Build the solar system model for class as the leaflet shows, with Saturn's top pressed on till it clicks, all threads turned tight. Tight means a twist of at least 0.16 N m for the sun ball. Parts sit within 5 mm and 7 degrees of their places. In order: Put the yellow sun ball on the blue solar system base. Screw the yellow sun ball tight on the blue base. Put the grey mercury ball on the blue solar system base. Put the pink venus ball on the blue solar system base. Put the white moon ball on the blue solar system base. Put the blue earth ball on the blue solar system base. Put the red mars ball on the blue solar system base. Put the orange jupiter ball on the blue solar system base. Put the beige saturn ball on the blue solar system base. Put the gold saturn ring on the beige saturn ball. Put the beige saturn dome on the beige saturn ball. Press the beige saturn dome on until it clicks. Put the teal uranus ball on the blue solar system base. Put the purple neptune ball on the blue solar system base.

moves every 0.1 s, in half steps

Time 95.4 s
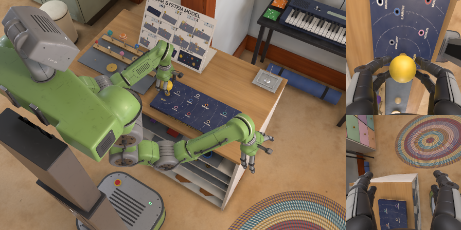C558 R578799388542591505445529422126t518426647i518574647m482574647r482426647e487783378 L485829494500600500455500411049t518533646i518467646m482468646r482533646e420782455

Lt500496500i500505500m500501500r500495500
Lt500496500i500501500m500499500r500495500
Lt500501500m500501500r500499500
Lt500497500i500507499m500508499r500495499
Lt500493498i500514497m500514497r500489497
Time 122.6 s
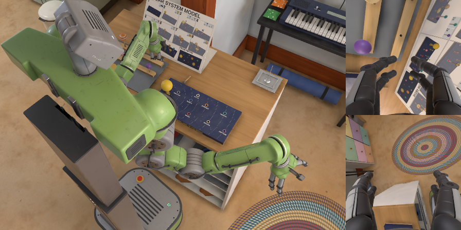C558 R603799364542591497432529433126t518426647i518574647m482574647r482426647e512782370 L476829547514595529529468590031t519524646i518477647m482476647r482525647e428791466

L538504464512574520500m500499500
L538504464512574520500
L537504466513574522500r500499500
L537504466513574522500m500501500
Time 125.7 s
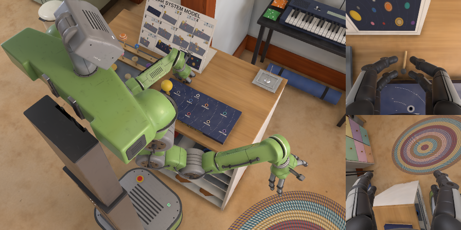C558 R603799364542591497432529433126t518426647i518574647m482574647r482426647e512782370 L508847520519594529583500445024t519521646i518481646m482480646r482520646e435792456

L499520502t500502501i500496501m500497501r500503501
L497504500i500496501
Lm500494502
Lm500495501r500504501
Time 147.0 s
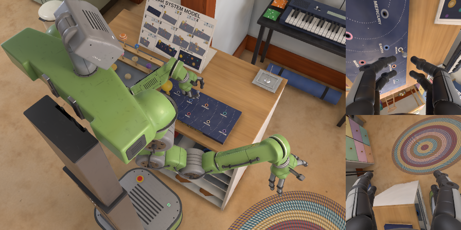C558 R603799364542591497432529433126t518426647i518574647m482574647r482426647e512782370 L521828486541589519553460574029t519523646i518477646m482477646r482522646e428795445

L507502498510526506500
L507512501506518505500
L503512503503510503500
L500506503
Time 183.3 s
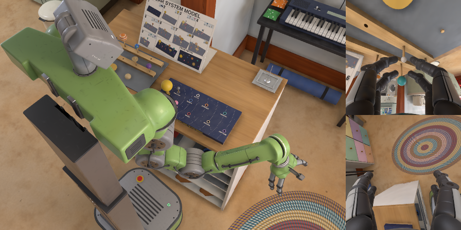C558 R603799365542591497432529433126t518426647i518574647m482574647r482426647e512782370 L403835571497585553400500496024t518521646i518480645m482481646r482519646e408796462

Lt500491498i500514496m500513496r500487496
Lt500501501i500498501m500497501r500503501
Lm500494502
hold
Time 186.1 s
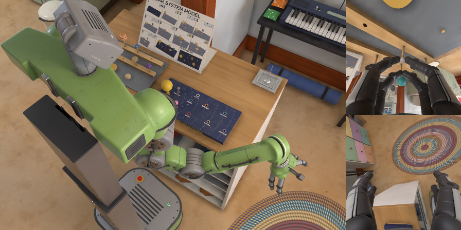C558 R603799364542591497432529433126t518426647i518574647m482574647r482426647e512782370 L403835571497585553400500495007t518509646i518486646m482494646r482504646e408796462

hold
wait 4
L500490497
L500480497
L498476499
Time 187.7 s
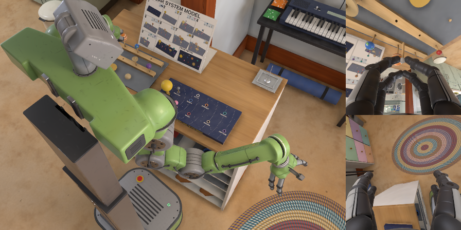C558 R603799364542591497432529433126t518426647i518574647m482574647r482426647e512782370 L419816566504584554400500506007t518509646i518486646m482494646r482504646e411795463

L596464455500520497500
L597470451501522498500
L595476447500522497500
L595482444500524497500
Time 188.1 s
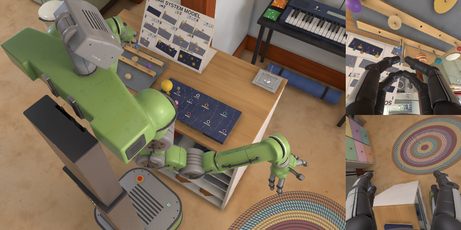C558 R603799364542591497432529433126t518426647i518574647m482574647r482426647e512782370 L440810556512584553402501521007t518509646i518486646m482494646r482504646e415795458

L596488442500524497500
L594492441500524497500
L594494441500526497500
L593498440498526496500
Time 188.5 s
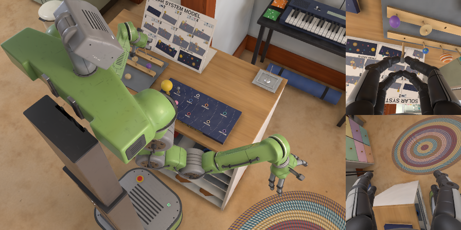C558 R603799364542591497432529433126t518426647i518574647m482574647r482426647e512782370 L460809544522584550408502538007t518509646i518486646m482494646r482504646e417795453

L593500437498526496500
L591504436500526497500
L591506436500526497500
L588510436500526497500
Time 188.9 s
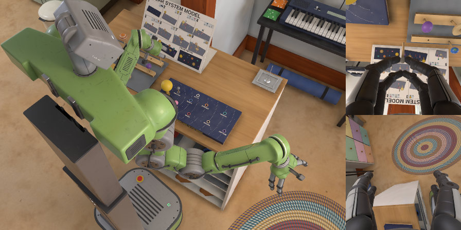C558 R603799364542591497432529433126t518426647i518574647m482574647r482426647e512782370 L480810531532583545416503554007t518509646i518486646m482494646r482504646e419796450

L588512436498526496500
L587514434497526497500
L588516433498526499500
L585520433500526497500
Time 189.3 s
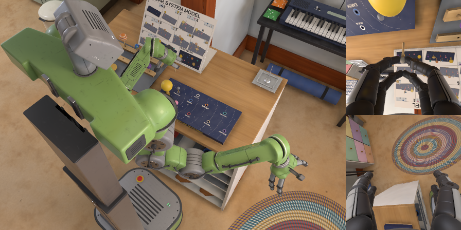C558 R603799364542591497432529433126t518426647i518574647m482574647r482426647e512782370 L499813517540583538427504568007t518509646i518486646m482494646r482504646e422796448

L584524432498526496500
L581530432498524496500
L579532431500524497500
L571536434498522499500
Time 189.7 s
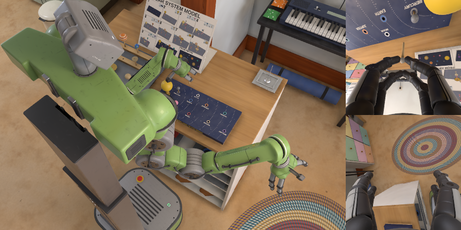C558 R603799364542591497432529433126t518426647i518574647m482574647r482426647e512782370 L517819502547583530440505580007t518509646i518486646m482494646r482504646e425796447

L563538441498520499500
L546540458500514497500
L528534474500508497500
L512520489
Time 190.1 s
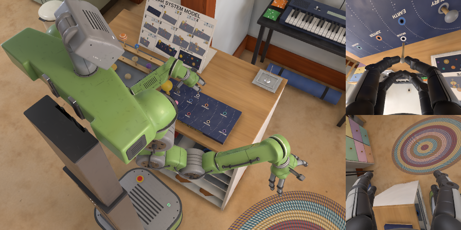C558 R603799364542591497432529433126t518426647i518574647m482574647r482426647e512782370 L526827494549583526447505584007t518509646i518486646m482494646r482504646e428797446

L503508497498502499500
L497502500
hold
hold
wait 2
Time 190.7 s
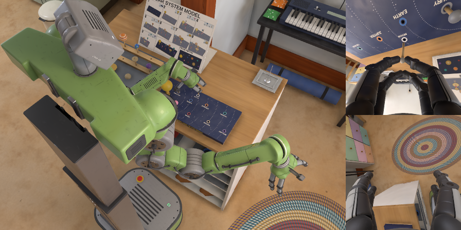C558 R603799364542591497432529433126t518426647i518574647m482574647r482426647e512782370 L526828494550583525447506585007t518509646i518486646m482494646r482504646e428797446

hold
hold
L496498502
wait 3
L493502496502500501500
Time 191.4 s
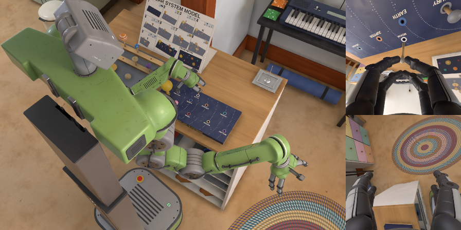C558 R603799364542591497432529433126t518426647i518574647m482574647r482426647e512782370 L526828494550583525447506585007t518509646i518486646m482494646r482504646e428797446

L488504495500500503500
L490504497500500503500
L496502499
L498504499
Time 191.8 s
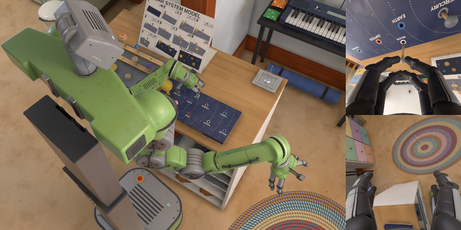C558 R603799364542591497432529433126t518426647i518574647m482574647r482426647e512782370 L525829494548584526447505585007t518509646i518486646m482494646r482504646e427797446

L500504500
hold
L499502502
L499500502
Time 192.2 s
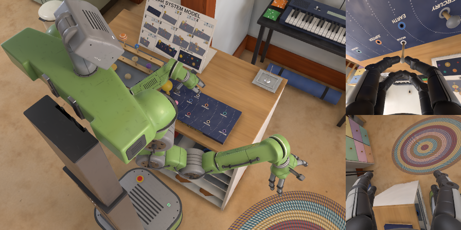C558 R603799364542591497432529433126t518426647i518574647m482574647r482426647e512782370 L525830494548584526447505585007t518509646i518486646m482494646r482504646e427797446

hold
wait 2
L498500499
L500502500
L502504501
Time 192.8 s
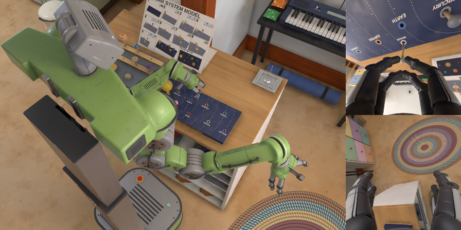C558 R603799364542591497432529433126t518426647i518574647m482574647r482426647e512782370 L525830494548584526447505585007t518509646i518486646m482494646r482504646e427797446

L502504501
L502504501
hold
L497502500
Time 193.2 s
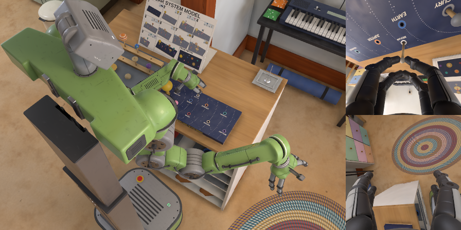C558 R603799364542591497432529433126t518426647i518574647m482574647r482426647e512782370 L526831494548584526447505585007t518509646i518486646m482494646r482504646e428797446

L497502500500500500500
hold
L496502499
hold
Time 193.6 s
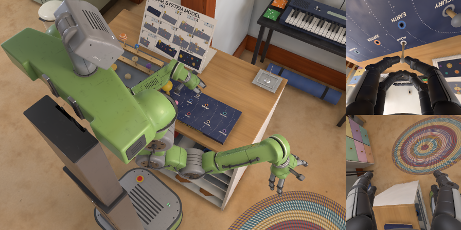C558 R603799364542591497432529433126t518426647i518574647m482574647r482426647e512782370 L526832494548584526447505585007t518509646i518486646m482494646r482504646e428797446

hold
hold
L497500500
L497504500
L497506500
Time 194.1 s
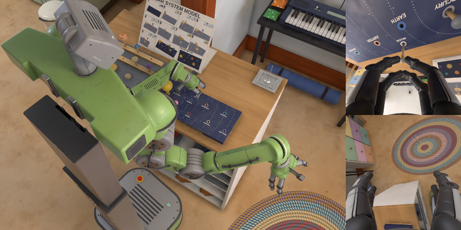C558 R603799364542591497432529433126t518426647i518574647m482574647r482426647e512782370 L526832494548584526447505585007t518509646i518486646m482494646r482504646e428797446

L497508500
L498510499
L498510499
L497508500
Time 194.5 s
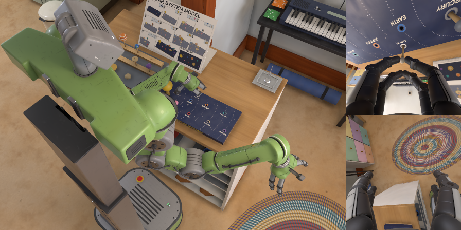C558 R603799364542591497432529433126t518426647i518574647m482574647r482426647e512782370 L526835494548584526447505585007t518509646i518486646m482494646r482504646e427797446

L497506500
L497504500
hold
hold
Lt500493497i500512495m500511495r500488494
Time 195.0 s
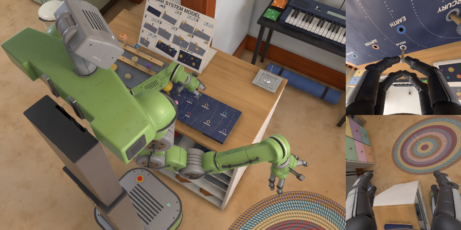C558 R603799364542591497432529433126t518426647i518574647m482574647r482426647e512782370 L526836494548584525447505585007t518509646i518486646m482494646r482504646e427797446

Lt500501500i500501500m500501500r500499500
Li500499500m500499500r500501500
Lt500501500i500498500m500499500r500502500
Lt500501499i500498499m500498499r500502499
Lt500502500i500498500r500502500
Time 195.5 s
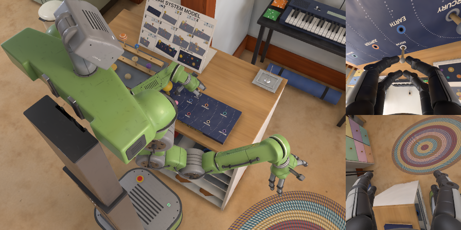C558 R603799364542591497432529433126t518426647i518574647m482574647r482426647e512782370 L526836494548584526447505585011t518511646i518484646m482492647r482506647e427797446

Lt500509500i500492500m500490500r500512500
Lt500514501i500487501m500484501r500518500
Lt500513500i500487500m500484500r500518499
Li500493500m500489500r500512500
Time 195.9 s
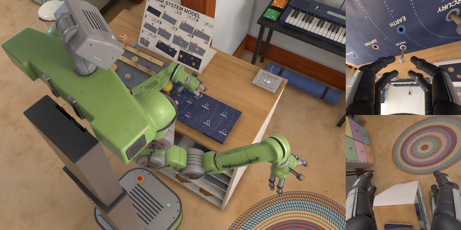C558 R603799364542591497432529433126t518426647i518574647m482574647r482426647e512782370 L526836494548584526447505585035t518524647i518473647m482478647r482521647e427797446

Li500499500
Li500502500
hold
hold
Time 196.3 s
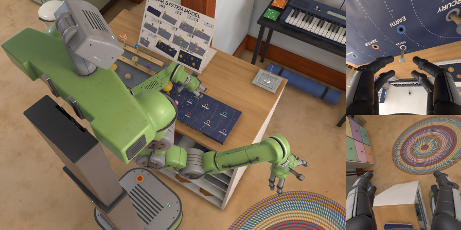C558 R603799364542591497432529433126t518426647i518574647m482574647r482426647e512782370 L526836494548584526447505585039t518527646i518472647m482473646r482527647e427797446

hold
hold
L496492499
L494484498
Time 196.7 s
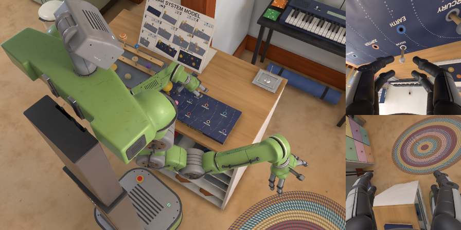C558 R603799364542591497432529433126t518426647i518574647m482574647r482426647e512782370 L526835494548584526447505585039t518527646i518472647m482473646r482527647e427797446

L488470498
L482456500500498500500
L467448514500494500500
L451448537500488500500
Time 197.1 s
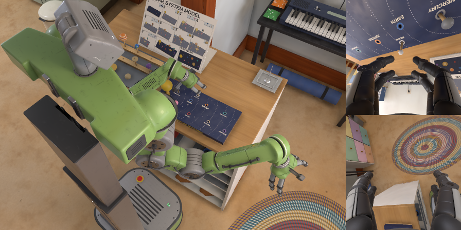C558 R603799364542591497432529433126t518426647i518574647m482574647r482426647e512782370 L523827495548584527446504584039t518527646i518472647m482473646r482527647e426797446

L434456557500484503500
L426464566500480503500
L424470569502480501500
L424474572502478501500
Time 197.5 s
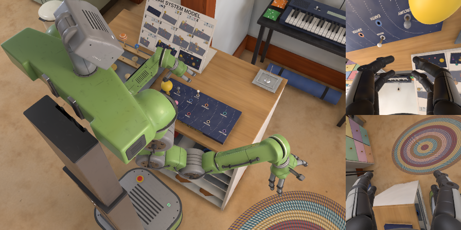C558 R603799364542591497432529433126t518426647i518574647m482574647r482426647e512782370 L508819508544584533436504576039t518527646i518473647m482473646r482527647e423797446

L422480573502478501500
L421484572500476503500
L420486574500476503500
L420486574503476503500
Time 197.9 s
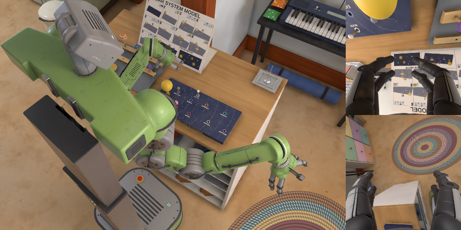C558 R603799364542591497432529433126t518426647i518574647m482574647r482426647e512782370 L492815523537584539424503565039t518527646i518473647m482473646r482527647e421796449

L419490571503478503500
L419492571502478501500
L419496571502476501500
L419498571500476503500
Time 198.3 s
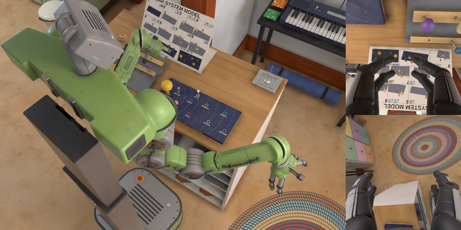C558 R603799364542591497432529433126t518426647i518574647m482574647r482426647e512782370 L476814538530584545415502552039t518527646i518473647m482473646r482527647e419796452

L419502568502478504500
L419504568503478503500
L419512565502478501500
L416516565502478501500
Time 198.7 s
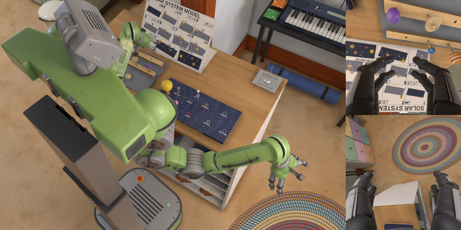C558 R603799364542591497432529433126t518426647i518574647m482574647r482426647e512782370 L459815552521584550408501538039t518527646i518473647m482473646r482527647e418795457

L420524558500480503500
L425528549502482501500
L441532539502484501500
L462534526
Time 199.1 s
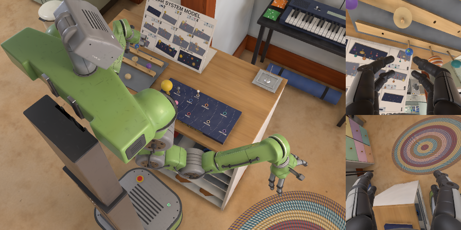C558 R603799364542591497432529433126t518426647i518574647m482574647r482426647e512782370 L444821563514584552404500526039t518527646i518473647m482473646r482527647e416795461

L483526514502494501500
L493512505
L499502502
L497500500
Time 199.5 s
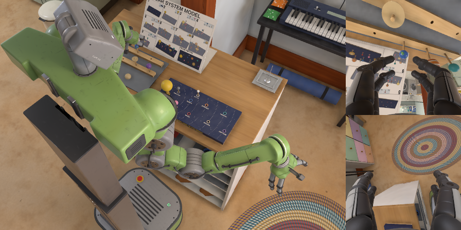C558 R603799364542591497432529433126t518426647i518574647m482574647r482426647e512782370 L442825565512584553403500524039t518527646i518473647m482473646r482527647e416795461

hold
L498500499
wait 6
L500500497
hold
